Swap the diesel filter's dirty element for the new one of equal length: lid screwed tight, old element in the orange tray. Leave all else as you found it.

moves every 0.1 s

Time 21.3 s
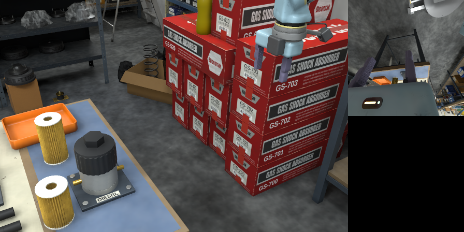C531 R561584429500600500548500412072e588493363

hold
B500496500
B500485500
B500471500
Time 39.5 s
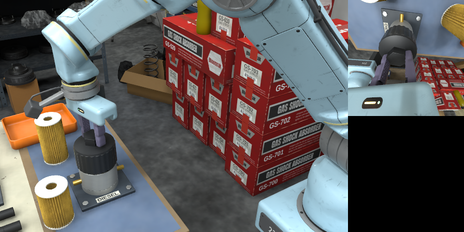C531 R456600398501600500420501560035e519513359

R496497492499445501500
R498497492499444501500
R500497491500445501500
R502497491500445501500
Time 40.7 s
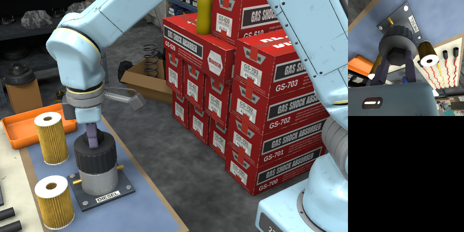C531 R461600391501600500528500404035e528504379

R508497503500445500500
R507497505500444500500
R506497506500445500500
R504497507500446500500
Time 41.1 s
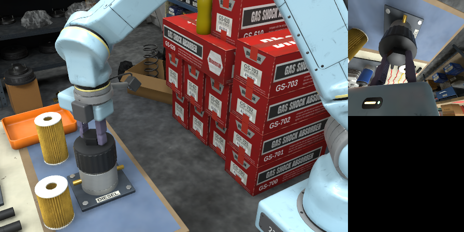C531 R463600393500600500585500447035e531503386

R503497507500447500500
R501497508500446500500
R500497508499447500500
R498497507500447500500
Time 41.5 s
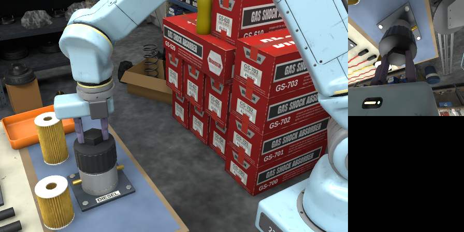C531 R464600396500600500597500523035e532503393

R497497507500447500500
R496497505500452500500
R496497504500459500500
R497497503500467500500
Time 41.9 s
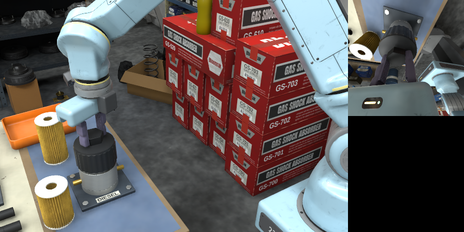C531 R462600399500600500554500584035e531505399

R498497502500477500500
R499497501500488500500e501502509
R500497500500496500500
R501497500
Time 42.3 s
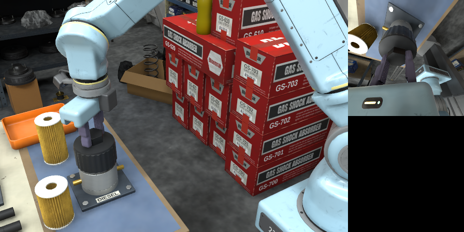C531 R461600399500600500540500592035e531506403

hold
R501497500500500500515
hold
R501499500499501500500
R503502502499507500500
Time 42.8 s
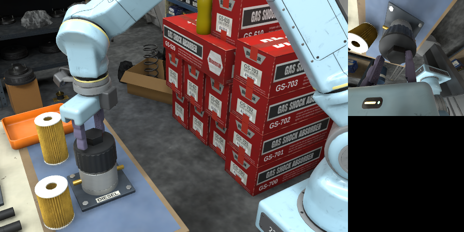C531 R461599399500600500540500592050e532506403

R505502504500515500500
R507500501500528500500
R507500497500539499500
R507500493500546500500
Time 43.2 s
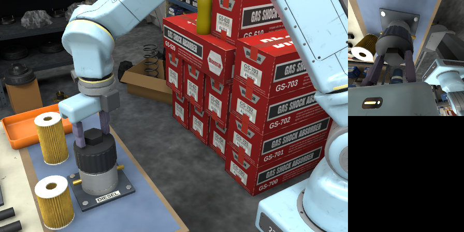C531 R464599400500600500572500570050e533504400

R506500491500550500500
R504500490500552500500
R502500489500552500500
R500500488500552500500
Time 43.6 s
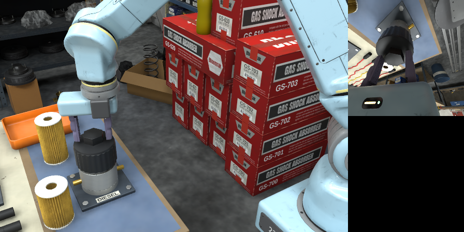C531 R466600395500600500600500501050e533502392

R498500489500552499500
R496500490500553499500
R494500491500554500500
R491500491500555500500
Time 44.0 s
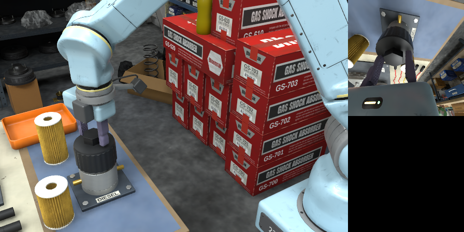C531 R464599391500600500571500429050e532503385

R490500493500555500500
R489500496500555500500
R489500498500554500500
R488500500500555499500
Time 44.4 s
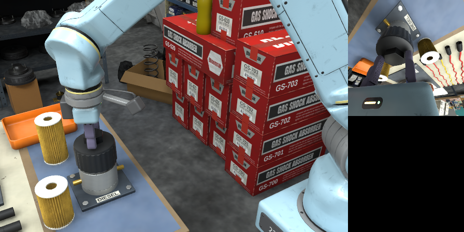C531 R460599389500600500507500400050e528504378

R488500503500555499500
R489500506500555500500
R491501507500554500500
R493501509500555500500
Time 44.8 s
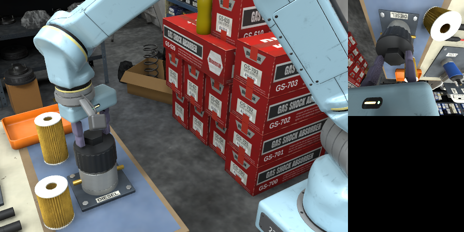C531 R455599391500600500424500435050e523508372

R495500510500555499500
R497500511500555500500
R499500512500555500500
R501501512500554500500
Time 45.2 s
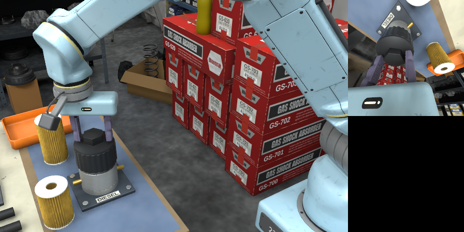C531 R453599396500600500401500512050e520511366

R503500511500554500500
R506500509500555499500
R508500508500555499500
R509501507500555500500
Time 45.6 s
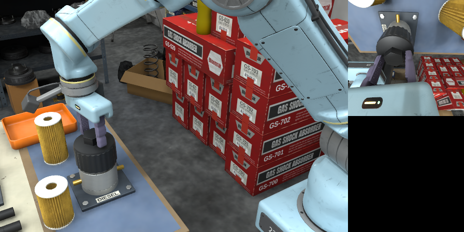C531 R456599400501600500440500580050e518514360

R511501505500555500500
R511500503500552500500
R510500501500548500500
R508500498500538500500
